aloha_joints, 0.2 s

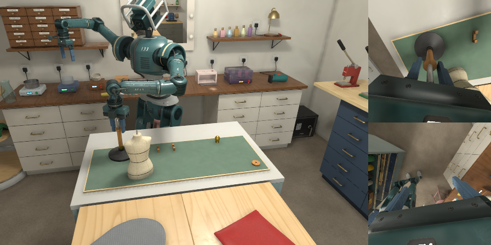R joints 8 115 5 106 118 -94 17, 343 -439 346, 0 0 -100, 0 -100 0, 110. L joints 74 47 -70 81 78 -96 -125, 532 298 150, 0 0 -100, -39 92 0, 39. Torso joints 491. Base. Camera 1153 1212 730, -69 -57 -45, -64 77 0
[1.294, 0.813, -1.227, 1.422, 1.364, -1.681, -2.176, 0.35, 0.132, 2.016, 0.082, 1.855, 2.058, -1.648, 0.292, 1.00, 0.491, 0.000, 0.000, 0.000]

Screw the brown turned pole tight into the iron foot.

[1.277, 0.809, -1.199, 1.423, 1.350, -1.693, -1.684, 0.35, 0.132, 2.016, 0.083, 1.854, 2.059, -1.648, 0.291, 1.00, 0.490, 0.000, 0.000, 0.000]
